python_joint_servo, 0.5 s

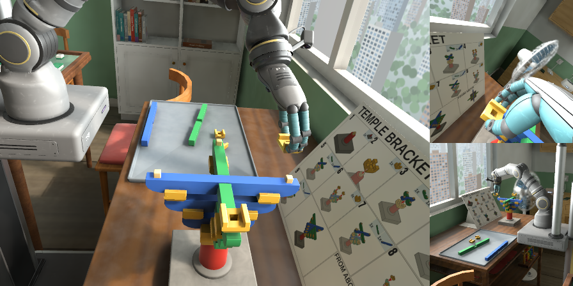R joints 1 38 -33 73 -11 46 72, 567 -282 268, 21 1 -98, 9 -100 1, 27, tips 13 19 104, 21 59 106, 5 59 105. Torso joints 589. Base. Camera 398 -684 493, 11 85 -51, 99 -7 10
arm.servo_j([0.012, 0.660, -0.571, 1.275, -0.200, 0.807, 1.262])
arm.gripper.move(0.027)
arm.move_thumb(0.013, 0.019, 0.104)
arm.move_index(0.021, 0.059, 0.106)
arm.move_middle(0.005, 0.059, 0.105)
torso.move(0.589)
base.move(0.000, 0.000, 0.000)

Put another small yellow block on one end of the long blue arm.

arm.servo_j([0.135, 0.747, -0.572, 1.105, -0.150, 0.890, 1.240])
arm.gripper.move(0.013)
arm.move_thumb(0.014, 0.030, 0.102)
arm.move_index(0.020, 0.052, 0.104)
arm.move_middle(0.006, 0.054, 0.104)
